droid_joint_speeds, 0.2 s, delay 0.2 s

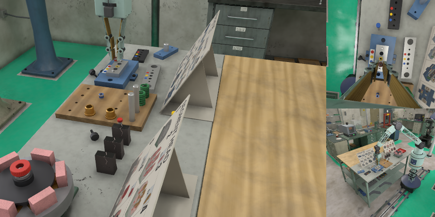R joints 28 50 91 -1 40 -28, 782 -395 959, -3 1 -100, 1 -100 -1, 17. Torso joints 225. Base. Camera -358 -855 1515, 81 18 -56, 23 -97 2

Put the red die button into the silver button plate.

[-0.01, 0.08, -0.05, 0.00, -0.03, 0.01, 1.00, 0.000, 0.000, 0.000, 0.00]
